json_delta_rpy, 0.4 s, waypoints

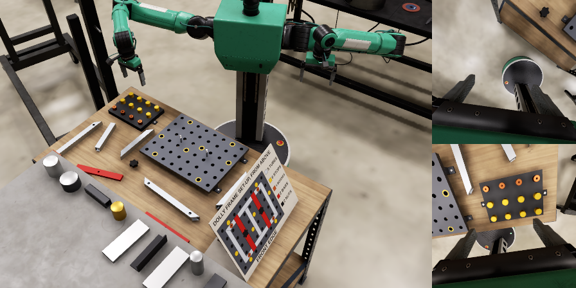R 392 -489 225, 1 6 -100, -42 -90 -6, 110. L 382 333 332, 0 0 -100, 0 -100 0, 110. Base. Camera 1780 252 1411, -66 -17 -74, -22 97 -3

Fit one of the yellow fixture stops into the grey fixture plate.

{"right": {"position": {"x": 32.6, "y": 60.7, "z": -71.4}, "rotation": {"roll": -3.1, "pitch": 0.5, "yaw": 1.0}}, "left": {"position": {"x": 0.3, "y": 0.5, "z": -0.5}, "rotation": {"roll": 0.1, "pitch": 0.0, "yaw": 0.0}}, "base": {"forward": 0.0, "left": -0.1, "turn_left": 0.0}}
